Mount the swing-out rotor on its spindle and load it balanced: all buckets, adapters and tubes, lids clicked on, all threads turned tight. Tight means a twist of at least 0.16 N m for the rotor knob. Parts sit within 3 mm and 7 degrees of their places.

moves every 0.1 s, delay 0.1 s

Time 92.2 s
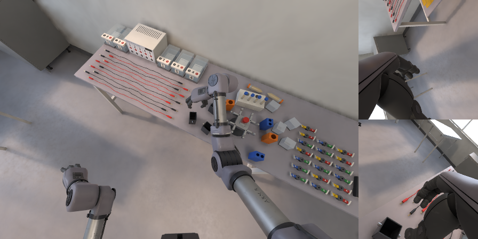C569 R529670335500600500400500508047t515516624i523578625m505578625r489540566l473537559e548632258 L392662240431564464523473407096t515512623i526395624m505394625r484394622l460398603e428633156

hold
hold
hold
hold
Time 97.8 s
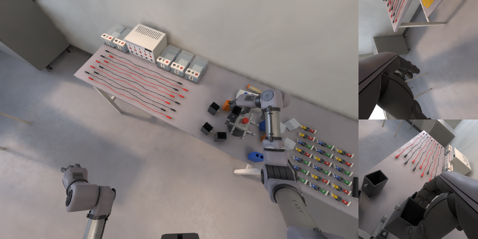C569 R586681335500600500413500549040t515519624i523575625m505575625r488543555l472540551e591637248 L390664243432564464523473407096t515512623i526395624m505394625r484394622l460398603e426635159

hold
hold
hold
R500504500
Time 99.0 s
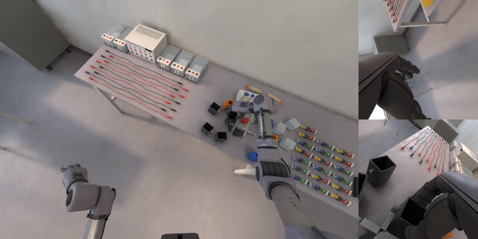C569 R586699335500600499412500548040t515519624i523575625m505575625r488543555l472540551e587637251 L390664243432564464523473407096t515512623i526395624m505394625r484394622l460398603e427635159

R500511500
R500506500
hold
R501500500
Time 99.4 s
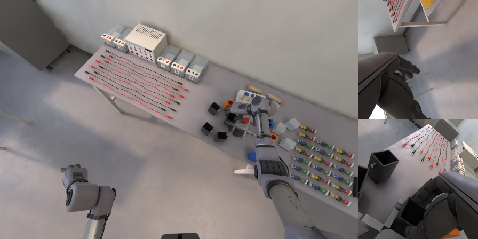C569 R586703335500600499412500548040t515519624i523575625m505575625r488543555l472540551e586637252 L390664243432564464523473407096t515512623i526395624m505394625r484394622l460398603e427635159

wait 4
R500500500t501511498i500494499m500494498
Rt499500500i500499500m500499500
Rt500499500i500501500m500501500
hold
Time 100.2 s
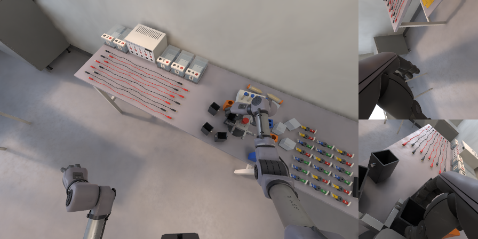C569 R586703335500600499412500548042t515518624i523575626m505575625r488543555l472540551e586637252 L390664243432564464523473407096t515512623i526395624m505394625r484394622l460398603e427635159

Rt501500500i500501500m500501500
Ri500501500m500501500
Rt500496500i500505500m500505500r500500501
Rt499495500r500498505l500499504
Rt499496500r500497506
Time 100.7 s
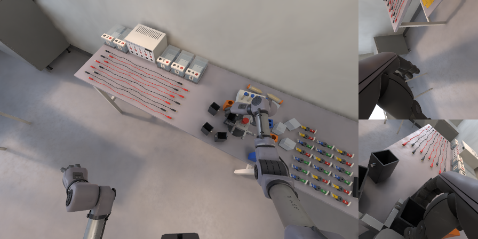C569 R586703335500600499412500548047t516516624i523578626m505578626r488543555l472540551e586637252 L390664243432564464523473407096t515512623i526395624m505394625r484394622l460398603e427635159

Ri500501500r500498507l500499505
R500497500r500499506l500499504
R500490500t499497500r500500504l500499504
R494483506500502500500
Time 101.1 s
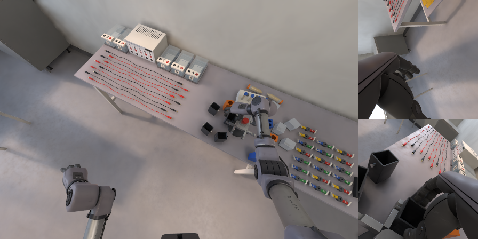C569 R586703335500600499412500548052t515513624i524581626m505581626r489540564l473538557e586637252 L390664243432564464523473407096t515512623i526395624m505394625r484394622l460398603e427635159

R483477516501505500500t500501500
R470479527501509500500t500497500i500503500m500503500
R461486534500512500500t500494500i501507500m500507500
R458493537500513500500t500492500i501508500m500508500
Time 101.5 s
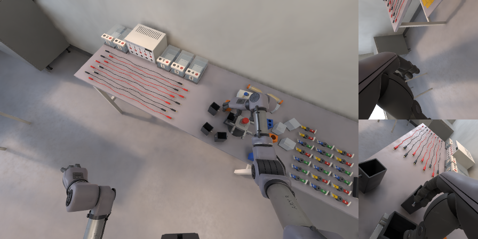C569 R580695341500600500416500554055t515512624i524582626m505582626r489540565l473538559e582637253 L390664243432564464523473407096t515512623i526395624m505394625r484394622l460398603e427635159

R460498535500513500500
R472505525501510500500
R485511513r500500501
R495512504
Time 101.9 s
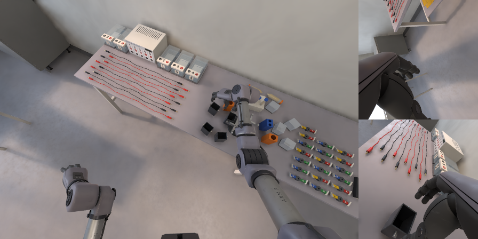C569 R564694355500600500427500568070t515504624i524589626m505589626r489540565l473538559e569634263 L390664243431564464523473407096t515512623i526395624m505394625r484394622l460398603e427635159

hold
hold
hold
R501501499
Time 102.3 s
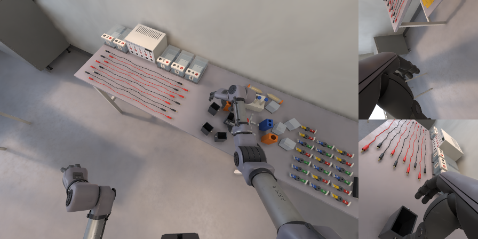C569 R563697356500600500427500569070t515504624i524589626m505590626r489540566l473538559e567633264 L390664243432564464523473407096t515512623i526395624m505394625r484394622l460398603e427635159

hold
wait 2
R501500500
hold
hold
